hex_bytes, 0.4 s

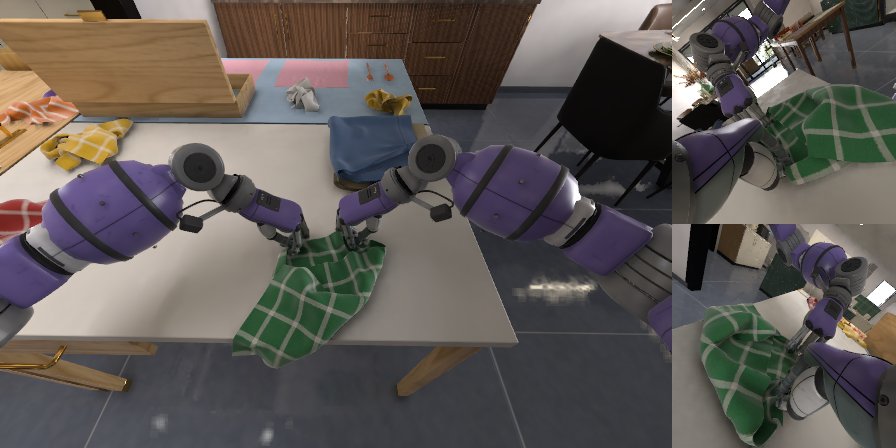R 39 428 314, -5 100 0, -100 -5 -4, 0, tips 14 42 123, 21 52 126, 2 49 125, -12 47 121. L -97 432 301, 3 100 0, -100 3 -3, 0, tips 14 -57 117, 24 -54 124, 4 -54 124, -13 -52 122. Base. Head 0 50. Camera 1247, 0 77 64, 100 0 0

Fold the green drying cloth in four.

80E7F67D78017FD81CFFF8008008008008008008008008008008008008037FE7D2800800800FFF8027EE7FB7FF80F7F37FD80E7FD800812800800800800800800
